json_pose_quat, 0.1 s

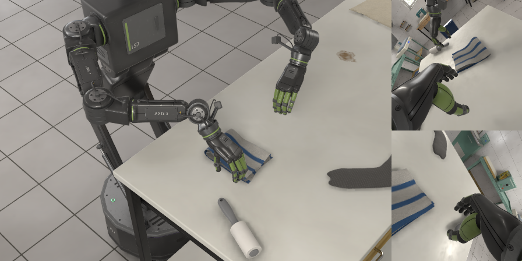R 642 -87 89, 8 -17 -98, 91 42 0, 54, tips 15 13 124, 21 82 126, 4 83 125, -13 83 121, -28 85 109. L 554 239 129, 2 1 -100, -28 96 1, 81, tips 15 1 124, 21 -94 125, 4 -94 125, -12 -95 121, -28 -96 107. Camera 1570 -860 1421, -59 42 -69, 62 78 -6
{"right": {"position": [0.642, -0.087, 0.089], "rotation": [0.078, 0.535, 0.840, -0.050], "gripper": 0.054, "thumb": [0.015, 0.013, 0.124], "index": [0.021, 0.082, 0.126], "middle": [0.004, 0.083, 0.125], "ring": [-0.013, 0.083, 0.121], "little": [-0.028, 0.085, 0.109]}, "left": {"position": [0.554, 0.239, 0.129], "rotation": [0.012, -0.141, 0.990, 0.004], "gripper": 0.081, "thumb": [0.015, 0.001, 0.124], "index": [0.021, -0.094, 0.125], "middle": [0.004, -0.094, 0.125], "ring": [-0.012, -0.095, 0.121], "little": [-0.028, -0.096, 0.107]}}

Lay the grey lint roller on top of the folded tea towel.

{"right": {"position": [0.654, -0.097, 0.090], "rotation": [0.111, 0.479, 0.870, -0.043], "gripper": 0.056, "thumb": [0.015, 0.011, 0.124], "little": [-0.027, 0.085, 0.109]}, "left": {"position": [0.545, 0.259, 0.138], "rotation": [0.006, -0.155, 0.988, 0.000], "index": [0.021, -0.095, 0.125], "middle": [0.004, -0.095, 0.125]}}
